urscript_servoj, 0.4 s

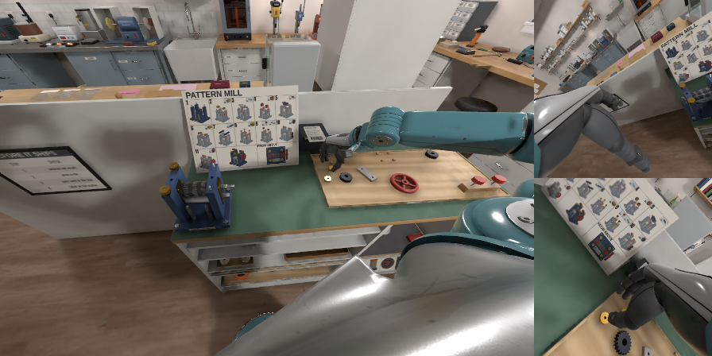R joints 76 97 -86 124 55 -49 51, 406 -444 968, 0 0 -100, 99 -16 0, 36, tips 15 21 125, 24 72 125, 7 72 126. L joints 120 48 -57 110 89 -115 59, 413 231 1322, 0 0 -100, -100 0 0, 96, tips 15 12 123, 21 -106 124, 4 -106 125. Torso joints 329. Base. Head -30 48. Camera 129 -39 1384, 58 -34 -74, -50 -87 0
servoj([1.3336, 1.7011, -1.4949, 2.1699, 0.9550, -0.8521, 0.8898]) # right
rq_move(160) # right
set_thumb([0.015, 0.021, 0.125]) # right
set_index([0.024, 0.072, 0.125]) # right
set_middle([0.007, 0.072, 0.126]) # right
servoj([2.0932, 0.8333, -0.9935, 1.9127, 1.5549, -2.0028, 1.0315]) # left
rq_move(0) # left
set_thumb([0.015, 0.012, 0.123]) # left
set_index([0.021, -0.106, 0.124]) # left
set_middle([0.004, -0.106, 0.125]) # left
set_torso([0.329])
set_base([0.000, 0.000, 0.0000])
set_head([-0.5232, 0.8361])

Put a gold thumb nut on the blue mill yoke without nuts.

servoj([1.2971, 1.6873, -1.6058, 2.0880, 0.8527, -0.7091, 0.9254]) # right
rq_move(159) # right
set_thumb([0.015, 0.022, 0.125]) # right
set_index([0.024, 0.072, 0.126]) # right
servoj([2.0927, 0.8337, -0.9936, 1.9148, 1.5549, -2.0021, 1.0331]) # left
